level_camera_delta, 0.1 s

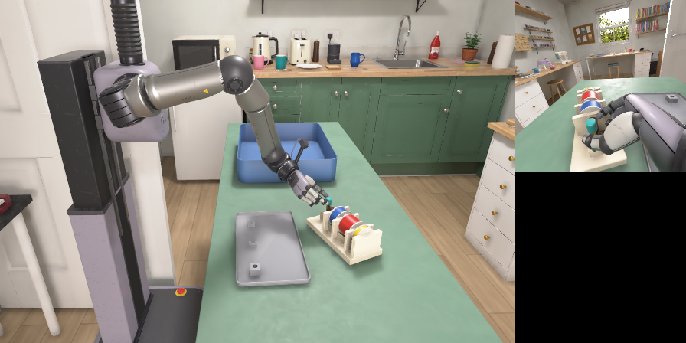R 185 497 873, 83 55 -11, -12 -2 -99, 19, tips 13 17 104, 13 62 105, 6 36 62, -8 34 55. Base. Camera 583, 0 43 90, 100 1 0

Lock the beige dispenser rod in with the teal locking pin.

R485477502500500500508t500490500i500509500m500500500r500500500 B500500500
